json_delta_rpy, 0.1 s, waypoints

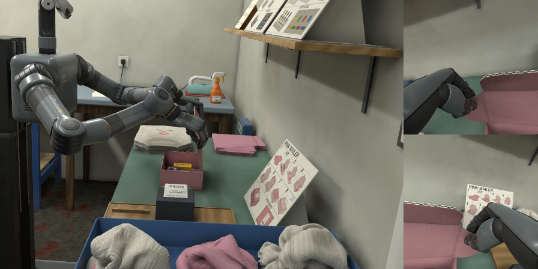R 653 -140 202, 30 33 -90, 91 -38 17, 0, tips 16 39 123, 24 51 124, 6 53 124, -13 55 121. L 645 137 204, 32 -32 -89, -88 -45 -15, 0, tips 16 -40 123, 24 -52 125, 6 -55 124, -14 -59 121. Base. Camera 636 -1641 626, 1 97 -26, 100 1 8

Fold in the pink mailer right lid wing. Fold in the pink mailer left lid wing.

{"right": {"position": {"x": -13.5, "y": 5.7, "z": -4.8}, "rotation": {"roll": 6.4, "pitch": 7.1, "yaw": -14.6}, "grip": 0.01, "thumb": {"thumb_x": 4.6, "thumb_y": 27.2, "thumb_z": -12.1}, "index": {"index_x": -0.9, "index_y": -14.8, "index_z": -6.8}, "middle": {"middle_x": 0.0, "middle_y": -7.4, "middle_z": -3.4}, "ring": {"ring_x": 0.0, "ring_y": -5.4, "ring_z": -1.6}}, "left": {"position": {"x": -11.8, "y": -5.0, "z": -5.7}, "rotation": {"roll": -6.6, "pitch": 5.7, "yaw": 13.1}, "thumb": {"thumb_x": 4.7, "thumb_y": -25.9, "thumb_z": -12.3}, "index": {"index_x": -1.9, "index_y": 18.1, "index_z": -8.6}, "middle": {"middle_x": 0.0, "middle_y": 8.0, "middle_z": -3.9}, "ring": {"ring_x": 0.0, "ring_y": 3.1, "ring_z": -1.1}}, "base": {"forward": 0.2, "left": 0.0, "turn_left": 0.0}}
